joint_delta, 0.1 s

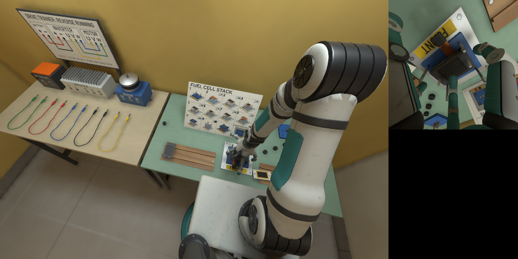R joints -6 33 138 -4 3 10, 408 34 74, 9 0 -100, 100 0 9, 144, tips 0 -119 127, 68 -22 147, 69 95 129, 2 -4 136, -69 -22 147. Torso joints 838. Base. Camera 9 204 909, 50 13 -86, 25 -97 0

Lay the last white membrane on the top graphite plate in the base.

R520429519565558401501t500500501i500500500m500500500r500500500l500500500
